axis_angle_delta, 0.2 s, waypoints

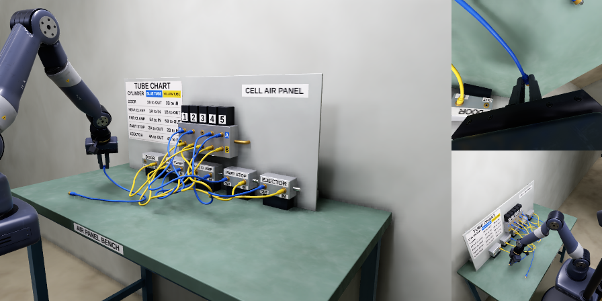R 528 207 84, 25 37 -89, -82 57 1, 12. Base. Camera -160 -943 390, 77 61 -20, 62 -79 -1

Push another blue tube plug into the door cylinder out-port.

position: 2.4 -0.3 0.7; rotation: 0.02 -0.02 -1.00 15.3; gripper: 0.0
base: 0.0 0.0 0.0
